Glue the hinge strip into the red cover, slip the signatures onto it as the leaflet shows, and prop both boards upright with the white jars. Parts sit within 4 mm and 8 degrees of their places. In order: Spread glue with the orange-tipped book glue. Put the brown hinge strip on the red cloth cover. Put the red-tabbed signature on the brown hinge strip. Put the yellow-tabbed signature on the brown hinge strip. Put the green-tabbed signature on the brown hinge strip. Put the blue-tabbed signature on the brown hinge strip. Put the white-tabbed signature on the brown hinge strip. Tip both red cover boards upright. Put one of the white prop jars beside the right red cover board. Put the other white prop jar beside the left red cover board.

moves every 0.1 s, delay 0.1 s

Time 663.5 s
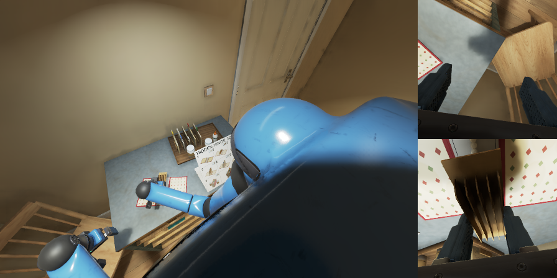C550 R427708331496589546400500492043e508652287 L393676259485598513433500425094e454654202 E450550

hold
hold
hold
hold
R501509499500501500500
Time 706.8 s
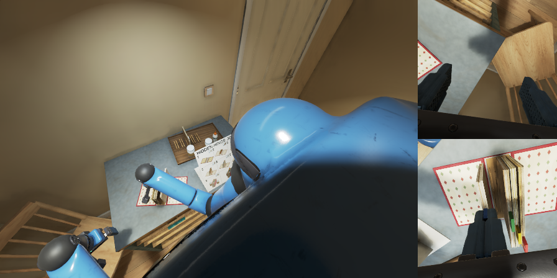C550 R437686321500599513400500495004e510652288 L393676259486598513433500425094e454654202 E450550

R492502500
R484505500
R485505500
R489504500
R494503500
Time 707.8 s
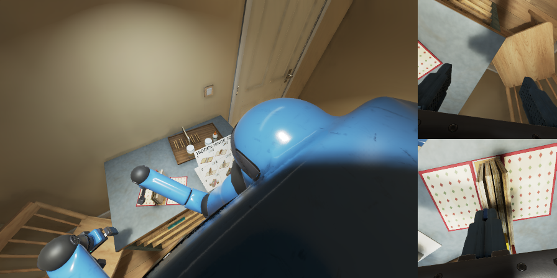C550 R431691321499599512400500495004e505651289 L393676259485598513433500425094e454654202 E450550

R500508500
R500507500
R500504500
hold
hold
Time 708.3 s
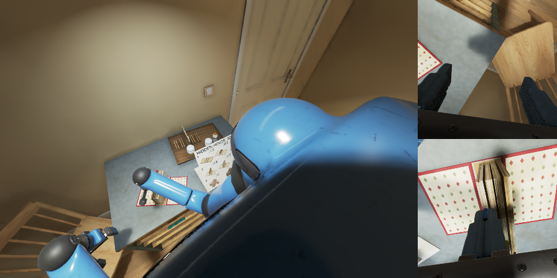C550 R431694321499599512400500495004e505651289 L393676259485598513433500425094e454654202 E450550

hold
R500500500500500500514
hold
hold
hold
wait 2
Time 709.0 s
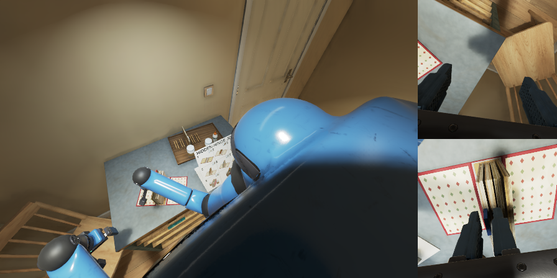C550 R431694321499599512400500495018e506651289 L393676259485598513433500425094e454654202 E450550

R500492500
R501476502
R505470512500499500500
R511476528500496500500
R515485540500494500504
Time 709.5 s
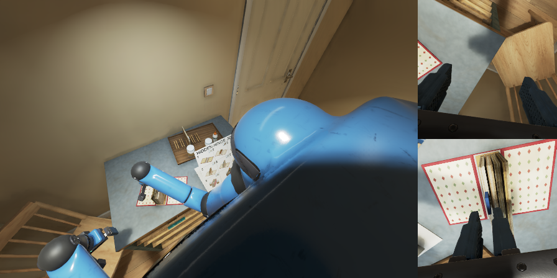C550 R432685325499599512400500493018e504651290 L393676259486598513433500425094e454654202 E450550

R517492545500494500500
R517495547500494499506
R517496547500494499500
R517496546500493500503
R517496545500493500500
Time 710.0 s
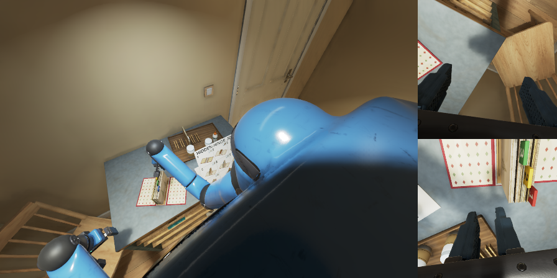C550 R441681350498599511402500481027e503649298 L393676259485598513433500425094e454654202 E450550

R518496545501494499500
R517496546501494500500
R517497546501494500504
R517498546500494500500
R517498546500494500500
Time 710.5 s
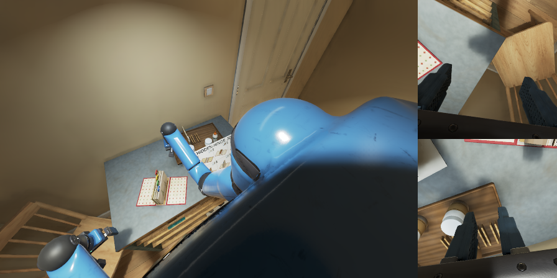C550 R451679378496599511405500468031e502645313 L393676259485598513433500425094e454654202 E450550

R517498546501493500500
R517498545501493500500
R517498545501494500500
R516502545501495500500
R516509542500496500500
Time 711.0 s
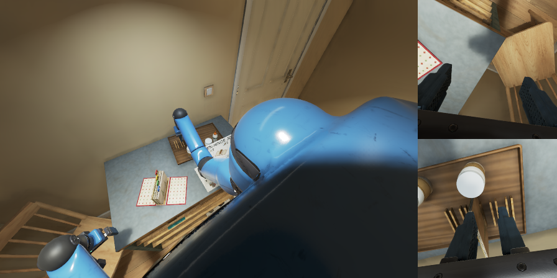C550 R460679404495599511410500457031e501636329 L393676259485598513433500425094e454654202 E450550

R512510531
R505505514
hold
hold
hold
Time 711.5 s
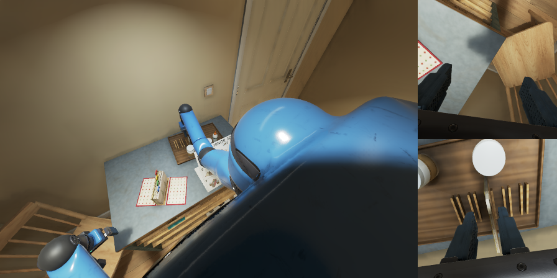C550 R464682412494599510411500455031e501632335 L393676259485598513433500425094e454654202 E450550

hold
hold
R499500499
hold
hold
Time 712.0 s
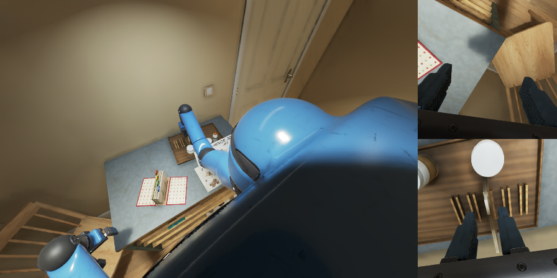C550 R463682412494599510411500455031e501633334 L393676259485598513433500425094e454654202 E450550

hold
R500514501501500500497
R500528503501500500494
R500529502
R500522501500500500500
R500512500500500500494
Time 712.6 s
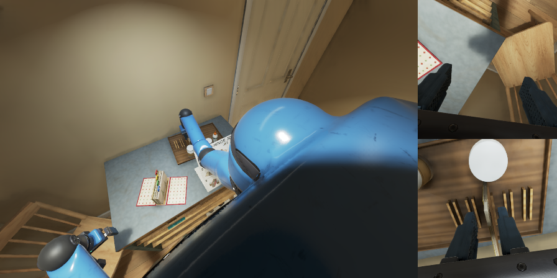C550 R463691413495599511411500455024e501633334 L393676259485598513433500425094e454654202 E450550

R500503500
R500499499500500500497
R500499499500500500494
R500500500500500500495
R500500500500500500496
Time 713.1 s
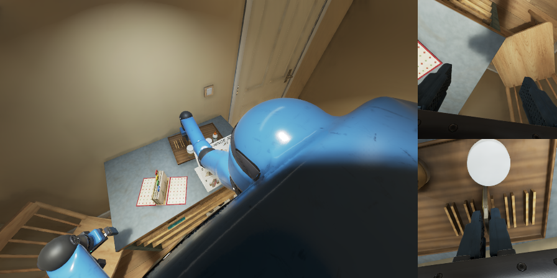C550 R463694413495599511411500455010e501632335 L393676259485598513433500425094e454654202 E450550

hold
R500500500500500500497
hold
hold
hold
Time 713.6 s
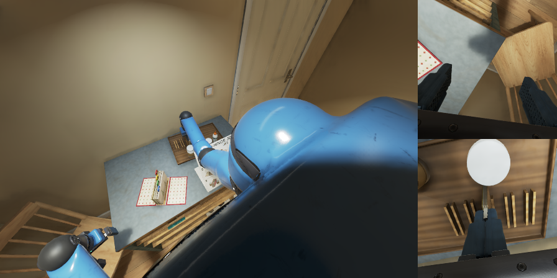C550 R463694413495599511411500455004e501632335 L393676259485598513433500425094e454654202 E450550

hold
R501500500500500500504
hold
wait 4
R501488500
R499475499
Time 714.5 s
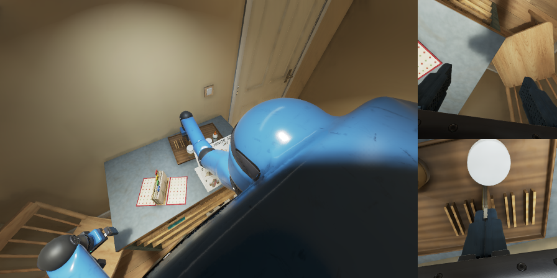C550 R463694413495599511410500455004e501632334 L393676259485598513433500425094e454654202 E450550

R488468496501502500500
R478468488501504500500
R475478474501506501500
R478491461501507501500
R484498453501507501500
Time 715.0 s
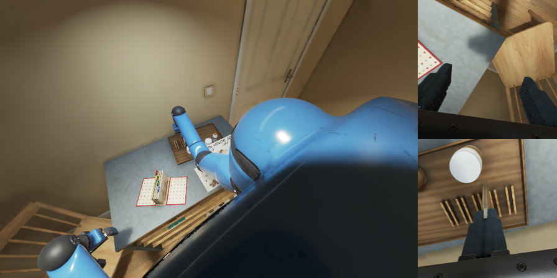C550 R455680404495599513408500462004e498634331 L393676259485598513433500425094e454654202 E450550

R490499450501506501500
R495500450500506501500
R496500450500506501500
R495501449500505500500
R494502449499505500500
